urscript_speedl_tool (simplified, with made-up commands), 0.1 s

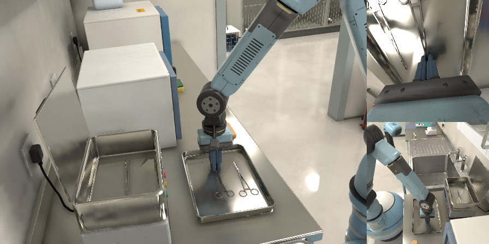R 55 605 828, 0 100 0, -99 0 -11, 5. Camera 623, -3 48 88, 100 7 0

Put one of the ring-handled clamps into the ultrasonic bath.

speedl(in_tool([0.004, 0.000, -0.066, 0.00, 0.00, 0.00]), a=5)
rq_move(255)
